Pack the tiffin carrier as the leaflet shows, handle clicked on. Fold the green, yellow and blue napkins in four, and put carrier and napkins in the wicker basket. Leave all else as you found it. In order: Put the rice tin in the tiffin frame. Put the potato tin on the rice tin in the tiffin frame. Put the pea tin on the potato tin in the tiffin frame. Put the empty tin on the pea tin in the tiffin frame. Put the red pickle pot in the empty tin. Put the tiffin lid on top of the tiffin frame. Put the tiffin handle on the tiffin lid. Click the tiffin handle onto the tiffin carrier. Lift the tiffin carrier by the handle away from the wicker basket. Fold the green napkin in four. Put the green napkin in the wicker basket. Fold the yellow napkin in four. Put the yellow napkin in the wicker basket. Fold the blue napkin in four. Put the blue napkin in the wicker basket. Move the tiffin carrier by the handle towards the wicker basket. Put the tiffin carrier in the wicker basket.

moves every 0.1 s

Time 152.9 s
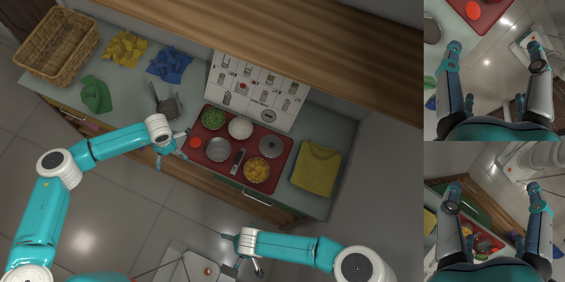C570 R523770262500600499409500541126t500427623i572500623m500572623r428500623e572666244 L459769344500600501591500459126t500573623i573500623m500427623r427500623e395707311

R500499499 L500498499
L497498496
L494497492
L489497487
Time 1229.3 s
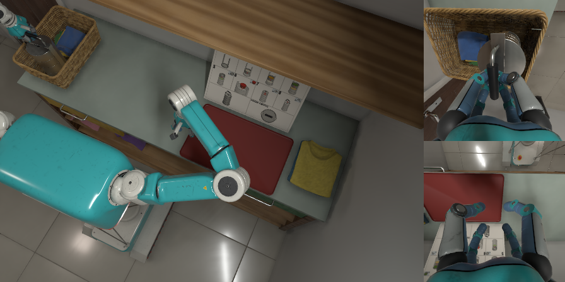C570 R477764365500600501465499594046t500470623i530500623m500530624r470500623e513726304 L315769471510598519538514409000t500506624i507500626m500494623r494500623e257725412

Lt500503500i502500499m500498500r498500500
Lt500503499i502500498m500497499r498500499
Lt500505499i506500498m500495499r496500499
Lt500515499i514500498m500486500r488500499
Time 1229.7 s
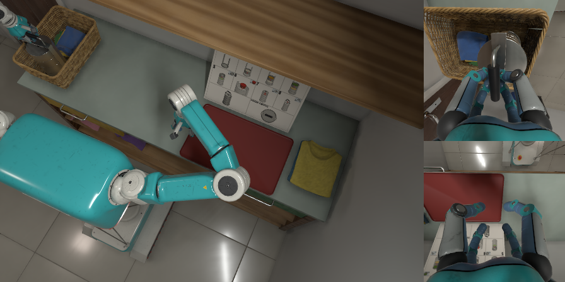C570 R477764366500600500465500594046t500470623i530500623m500530624r470500623e513726304 L315769471509598519538514409007t500511623i511500624m500490622r490500623e257725412

Lt500521500i521500499m500478501r479500500
Lt500518500i519500500r480500500
Lr486500501
hold
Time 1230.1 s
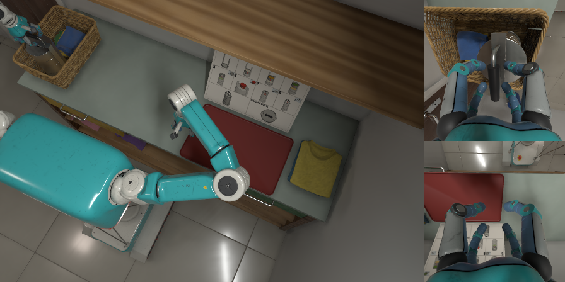C570 R477764366500600500465500594046t500470623i530500623m500530624r470500623e513726304 L315770471509598519538514409047t500531623i530500623m500471623r471500623e257725412

hold
hold
Lm500499500
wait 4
L499499500
hold
L499499500
hold
hold
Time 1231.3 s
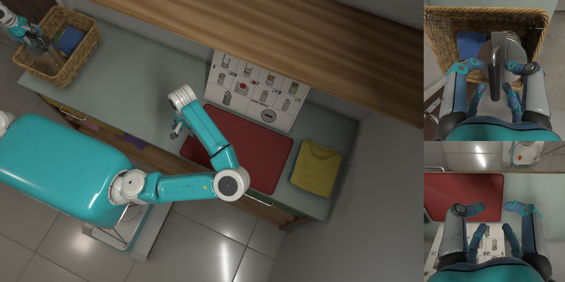C570 R477764366500600500465500594046t500470623i530500623m500530624r470500623e513726304 L314770472509598519538514409049t500531623i532500623m500469623r469500623e257725412

L499496499
L499493499
L500490498
L500488498
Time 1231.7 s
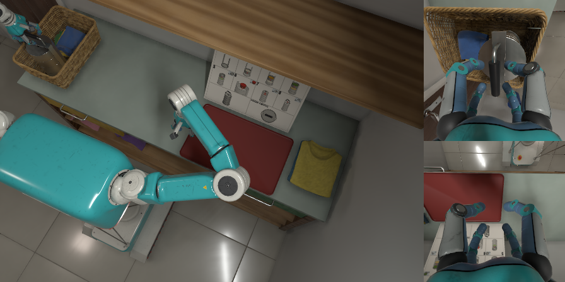C570 R477764366500600500465500594046t500470623i530500623m500530624r470500623e513726304 L314767471509598519538514409049t500531623i532500623m500469623r469500623e257724412

L499486498
L499485498500499501500
L499484498
L500484498
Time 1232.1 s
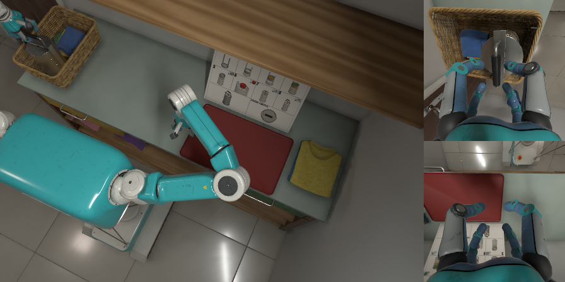C570 R477764366500600500465500594046t500470623i530500623m500530624r470500623e513726304 L314761471508598519539514409049t500531623i532500623m500469623r469500623e258723412

L501485497e502494499
L502486496
L505488495501500500500
L507490494
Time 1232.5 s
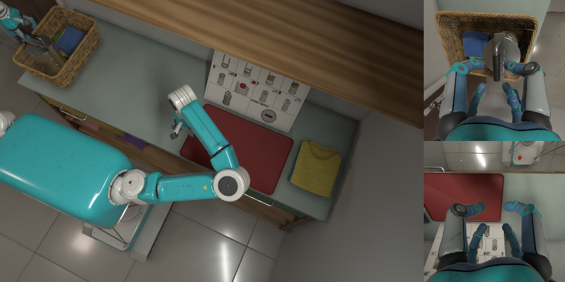C570 R477764366500600500465500594046t500470623i530500623m500530624r470500623e513726304 L315756469508598520539515409049t500531623i532500623m500469623r469500623e258721412

L509490493
L510490492501500499500
L510491493
L510491493
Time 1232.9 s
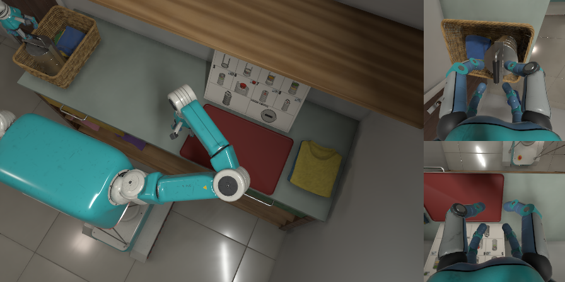C570 R477764366500600500465500594046t500470623i530500623m500530624r470500623e513726304 L320752466509597521539516409049t500531623i532500623m500469623r469500623e260720412

L510490493501500500500
L510490493
L508492493
L507494494
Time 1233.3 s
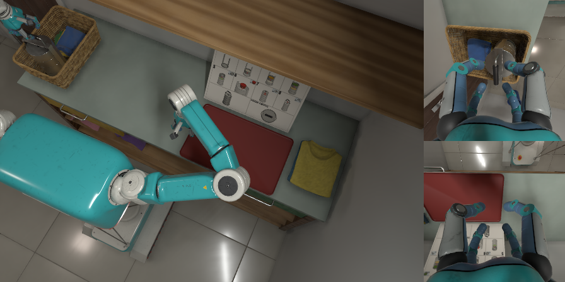C570 R477764366500600500465500594046t500470623i530500623m500530624r470500623e513726304 L324749463509597522539517409049t500531623i532500623m500469623r469500623e261719413

L505495496501500499500
L504495497
hold
hold
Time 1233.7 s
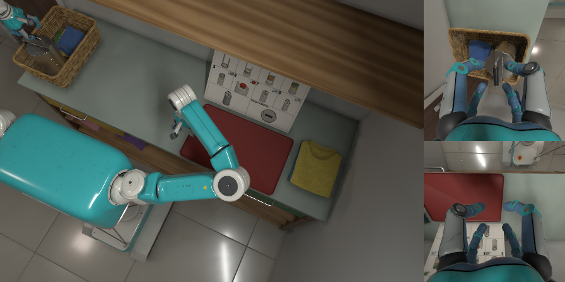C570 R477764366500600500465500594046t500470623i530500623m500530624r470500623e513726304 L325748463510597522539517409049t500531623i532500623m500469623r469500623e262718414

hold
Rt500492500i508500500m500507500r492500500 L501499498t500508500i508500500m500492500r491500500
R500498499t500484500i516500500m500516500r483500500 L503499495t500517500i517500500m500483500r483500500
Rt500476500i524500500m500523500r476500500 L506499492499501501500t500524500i524500500m500476500r475500500
R499498498t500473500i527500500m500528500r472500500 L507498491t500527500i528500500m500472500r472500500
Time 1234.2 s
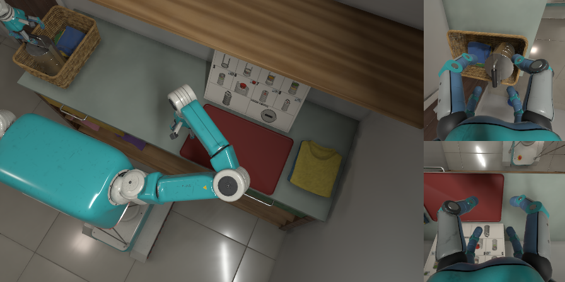C570 R477764366500600500465500594081t500452624i547500624m500547624r453500624e513726304 L327748460509597522538516409085t500550623i549500624m500451624r452500624e262718414

R499497498t500472499i529500499m500529499r471500499 L508498490499500500500t500525500i528500499m500472499r471500499
R499497498t500483500i522500499m500522499r478500499 L509499488499500500500t500516500m500480499r480500499
R499497498t500489500i513500499 L510499488499500501500t500510499
R499498498t500496499 L510499488
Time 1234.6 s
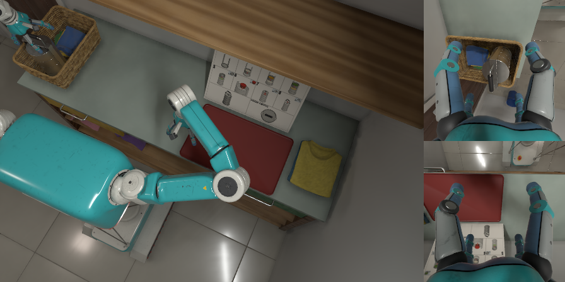C570 R477763365500600501465499594126t500429624i573500623m500573623r427500623e513726304 L331748456509598520538516409126t500571623i572500623m500427623r427500623e264717415

R499498498t500498500 L509499488499500500500t500502500
R499498497499500500500 L509498488498500500500e504494500
R499497497t500499500 L510498488
L510499487
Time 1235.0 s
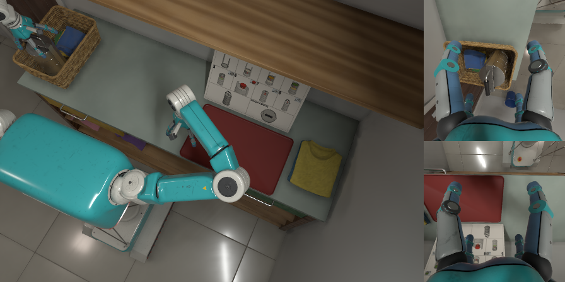C570 R477763364500600500465500594126t500427623i573500623m500573623r427500623e513726304 L335748450508598519538514409126t500573623i573500623m500427623r427500623e266715415

R500498498 L509499488499500501500
R499497498 L509498488
R499497498 L510499488499501500500
R499498498 L510499488498501500500
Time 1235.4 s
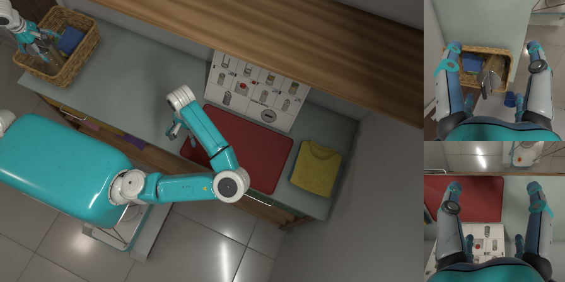C570 R476762364500600500465500594126t500427623i573500623m500573623r427500623e513725304 L339748445508598517537513408126t500573623i573500623m500427623r427500623e268714416

R499498497 L509499488
R499497497 L509499487499500501500
L508500487
R499497498 L508500487499500500500
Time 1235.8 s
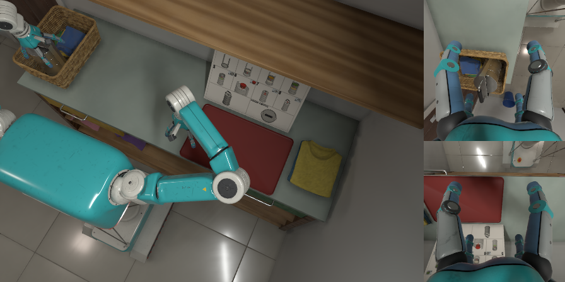C570 R476761363500600500465500594126t500427623i573500623m500573623r427500623e513725303 L343748440507599516537512408126t500573623i573500623m500427623r427500623e270712417

R499497498 L507501487498500500500
R499497497 L507501487
R499497497 L507501487499500501500
R499497498 L507501486499500501500
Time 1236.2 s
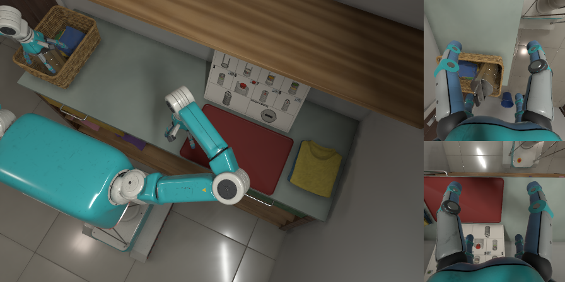C570 R476761362500600500465500594126t500427623i573500623m500573623r427500623e512725302 L346749434506599514537511408126t500573623i573500623m500427623r427500623e273711418

R499497498 L507501486
R498497497 L507501486498500500500
R498497497 L506501486
R499497497 L506501486499500500500e505494499
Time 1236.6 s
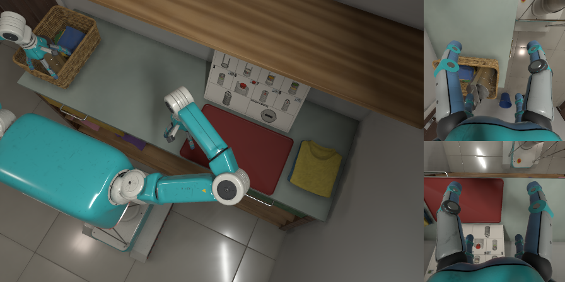C570 R475760361500600500465500594126t500427623i573500623m500573623r427500623e512725302 L349750429505599512537509408126t500573623i573500623m500427623r427500623e275710419

R499497497 L507501486499500501500
R499497497 L507501487498500501500
L506501489
R499498499 L504501490
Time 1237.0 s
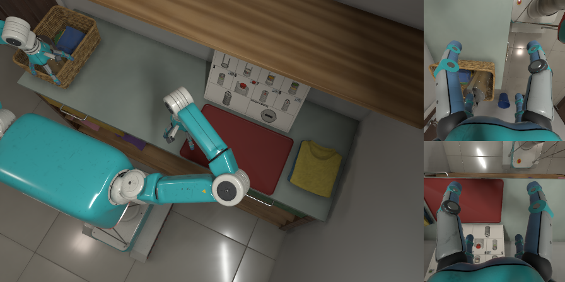C570 R475759360500600500465500594126t500427623i573500623m500573623r427500623e512724301 L352751423504599510537507407126t500573623i573500623m500427623r427500623e278707419

R499498498 L503500492
R499498498 L502499494
L501499497499500500500
hold
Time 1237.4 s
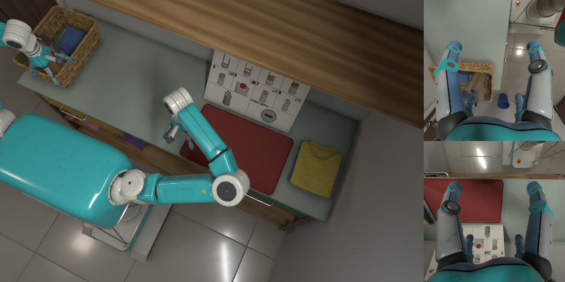C570 R475759360500600500465500594126t500427623i573500623m500573623r427500623e512724301 L353751421504599509537507407126t500573623i573500623m500427623r427500623e279707420

hold
hold
hold
hold
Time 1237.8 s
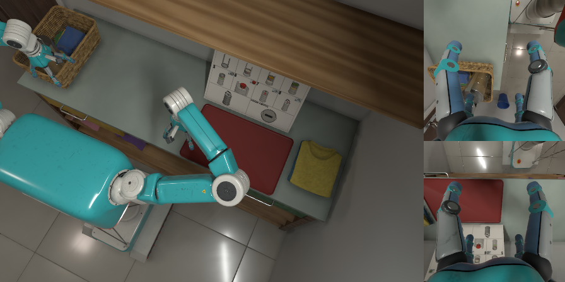C570 R475759360500600500465500594126t500427623i573500623m500573623r427500623e512724301 L353751421504600509537507407126t500573623i573500623m500427623r427500623e279707420

hold
hold
hold
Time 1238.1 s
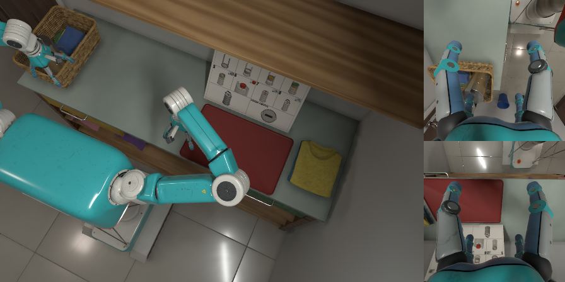C570 R475759360500600500465500594126t500427623i573500623m500573623r427500623e512724301 L353751422504600509537507407126t500573623i573500623m500427623r427500623e279707420

hold
hold
hold
hold
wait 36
done
